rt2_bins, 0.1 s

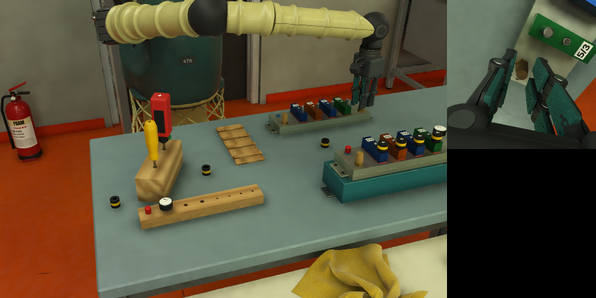R 592 474 71, -1 0 -100, -99 -12 0, 24. Base. Camera 1681 -320 677, -82 25 -52, 30 95 -2

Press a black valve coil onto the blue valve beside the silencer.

0 132 125 142 128 128 128 199 128 128 128
